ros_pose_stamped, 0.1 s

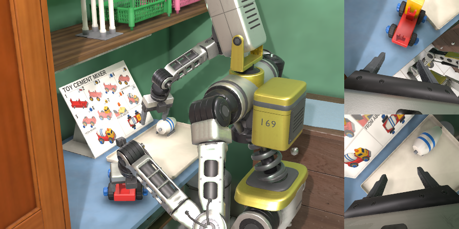R 499 -198 123, 34 -20 -92, -53 -85 -1, 82. L 295 265 118, 38 -45 -81, -77 -64 0, 86. Base. Camera -505 1361 913, 47 -79 -38, -86 -50 -1
right_pose: {position: {x: 0.4993, y: -0.1975, z: 0.1226}, orientation: {x: 0.942, y: -0.268, z: 0.197, w: 0.052}}
right_gripper: {position: 0.0818}
left_pose: {position: {x: 0.2954, y: 0.2649, z: 0.1183}, orientation: {x: 0.861, y: -0.405, z: 0.280, w: 0.129}}
left_gripper: {position: 0.0857}
base: {forward: 0.0000, left: 0.0000, turn_left: 0.000}

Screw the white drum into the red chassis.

right_pose: {position: {x: 0.5050, y: -0.2226, z: 0.1206}, orientation: {x: 0.917, y: -0.344, z: 0.189, w: 0.072}}
left_pose: {position: {x: 0.2954, y: 0.2649, z: 0.1185}, orientation: {x: 0.861, y: -0.405, z: 0.280, w: 0.129}}
